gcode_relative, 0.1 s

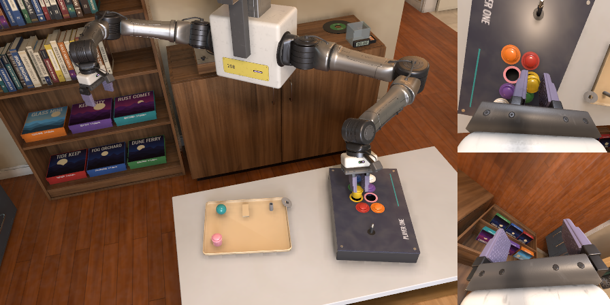R 534 -360 1090, 1 2 -100, 100 7 2, 94. L 444 575 934, 37 23 -90, 53 -85 0, 23. Base. Camera 1331 727 1860, -62 -43 -66, -49 86 -10

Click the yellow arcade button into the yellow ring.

T2 G91 G1 X-0.2 Y0.2 Z-3.2 A0.0 B0.0 C0.0 S12.0
